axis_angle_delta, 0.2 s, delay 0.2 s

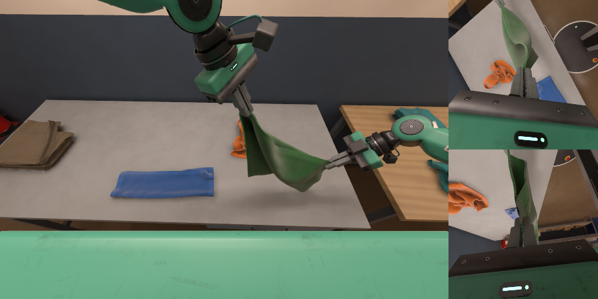R 412 -351 1052, -4 67 -74, -100 -5 1, 4. L 416 -50 1287, -1 -44 -90, -72 62 -30, 3. Base. Head 0 54. Camera 128 -2 1538, 58 0 -81, 0 -100 0

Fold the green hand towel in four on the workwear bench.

right position: -1.3 -2.8 3.1; rotation: -0.98 -0.03 -0.20 11.3; gripper: 0.0
left position: -1.3 1.5 -3.5; rotation: -0.03 0.42 0.91 14.3; gripper: 0.0
base: 0.0 0.0 0.0
